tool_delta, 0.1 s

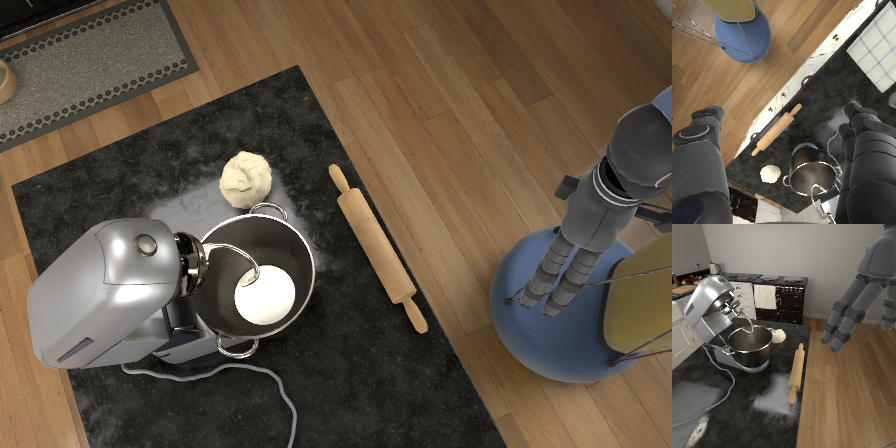R 283 745 239, 0 100 -4, -43 -4 -90, 152, tips 0 -92 177, 15 90 178, -15 90 178. Camera 1186, -3 94 34, 100 4 0

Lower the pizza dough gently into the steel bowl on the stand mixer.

R437489520496501510500i500500500m500500500
